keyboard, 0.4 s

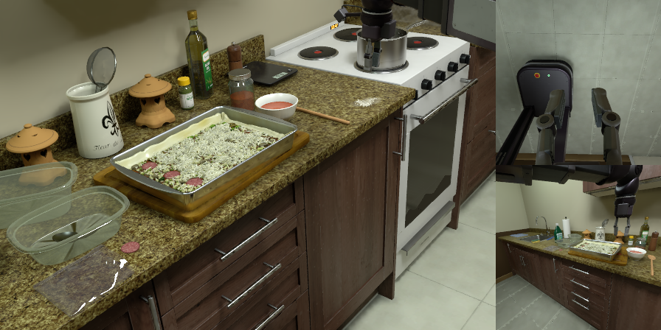R 248 440 1245, -6 100 4, 62 1 78, 26. Camera 1608, -4 48 88, 100 9 0

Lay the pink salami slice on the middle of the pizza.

> a81 s44 i2 q3 j3
